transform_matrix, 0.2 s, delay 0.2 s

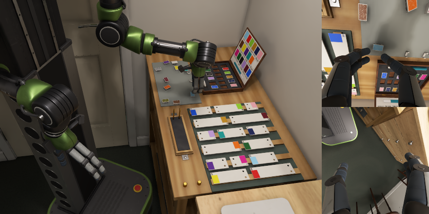R 179 -233 1024, 36 -4 -93, 93 -9 36, 126, tips 0 -75 146, 12 74 147, -12 74 147. L 340 372 882, 0 1 -100, -48 87 0, 24, tips 0 21 145, 12 -20 147, -12 -20 147. Base. Camera 536 -556 1708, -25 65 -71, 93 38 2
right matrix: 0.100 0.929 0.356 0.179 0.995 -0.093 -0.036 -0.233 -0.001 0.358 -0.934 1.024; gripper: 0.126; thumb: 0.000 -0.075 0.146; index: 0.012 0.074 0.147; middle: -0.012 0.074 0.147
left matrix: -0.875 -0.485 0.002 0.340 -0.485 0.875 0.006 0.372 -0.005 0.004 -1.000 0.882; gripper: 0.024; thumb: 0.000 0.021 0.145; index: 0.012 -0.020 0.147; middle: -0.012 -0.020 0.147
base: 0.000 0.000 0.000

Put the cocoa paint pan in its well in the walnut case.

right matrix: 0.099 0.929 0.355 0.179 0.995 -0.093 -0.037 -0.233 -0.001 0.357 -0.934 1.024
left matrix: -0.875 -0.485 0.000 0.287 -0.485 0.875 -0.001 0.305 0.000 -0.001 -1.000 0.868; index: 0.012 -0.020 0.146; middle: -0.012 -0.019 0.147
